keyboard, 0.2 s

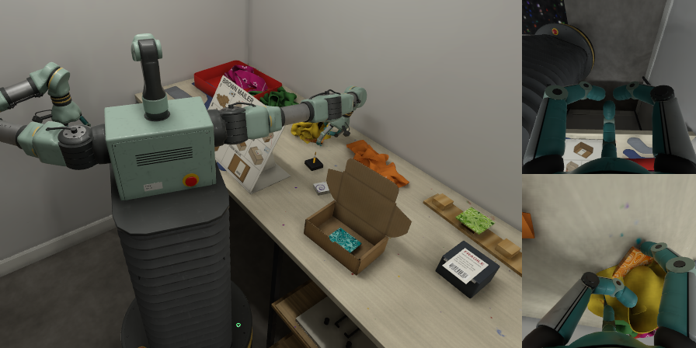R 321 979 1453, -33 94 10, -90 -35 28, 81, tips 0 28 100, 51 29 147, -51 29 147. L -632 815 1161, 0 100 0, -93 0 37, 14, tips 0 15 133, 13 -7 132, -13 -7 132. Base. Camera 984, 2 63 77, 100 -3 0

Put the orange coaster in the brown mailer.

R> x18 thumb 0 -1 -2 index -8 -4 0 middle 4 -1 0
